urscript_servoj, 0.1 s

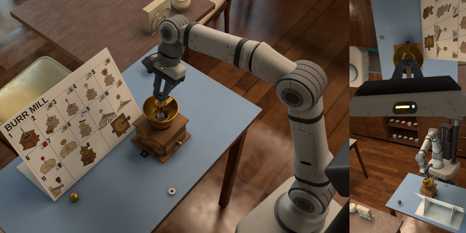R joints -13 15 85 17 80 -89, 546 181 238, -5 28 -96, 99 16 0, 23. Torso joints 329. Camera -115 705 1245, 45 -40 -80, -65 -76 1
servoj([-0.2325, 0.2603, 1.4760, 0.2968, 1.3950, -1.5503])
rq_move(201)
set_torso([0.329])

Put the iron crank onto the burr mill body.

servoj([-0.2329, 0.2609, 1.4889, 0.2963, 1.3810, -1.5534])
rq_move(228)
